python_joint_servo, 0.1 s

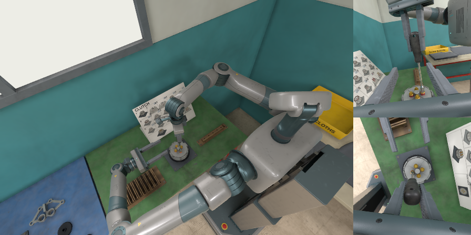R joints 102 -16 -82 89 102 -94 -138, 403 245 269, 0 0 -100, 90 -43 0, 33. L joints 41 84 -63 101 -6 76 -111, 430 348 231, -5 -100 -3, -100 5 0, 70. Torso joints 713. Base. Camera -1 473 1065, 53 -30 -80, -57 -82 -8
right.servo_j([1.784, -0.282, -1.437, 1.548, 1.775, -1.644, -2.411])
right.gripper.move(0.033)
left.servo_j([0.715, 1.471, -1.092, 1.757, -0.099, 1.326, -1.930])
left.gripper.move(0.070)
torso.move(0.713)
base.move(0.000, 0.000, 0.000)

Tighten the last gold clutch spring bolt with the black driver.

right.servo_j([1.840, -0.275, -1.484, 1.549, 1.826, -1.585, -1.757])
right.gripper.move(0.023)
left.servo_j([0.718, 1.472, -1.090, 1.759, -0.099, 1.326, -1.926])
torso.move(0.711)
